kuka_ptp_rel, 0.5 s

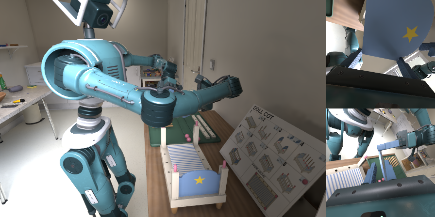R joints 76 27 -76 70 -41 98 -144, 426 -47 1103, -68 59 -44, 13 69 71, 24. L joints 78 50 -85 126 -77 51 -86, 328 23 1063, -12 -69 -71, 48 -67 57, 99. Torso joints 479. Base. Camera 360 -794 1352, -4 94 -35, 100 4 0

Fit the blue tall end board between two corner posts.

R: PTP_REL {A1 -3.22, A2 0.86, A3 -0.54, A4 8.72, A5 -2.12, A6 -7.28, A7 2.52}
L: GRIP(89.2)
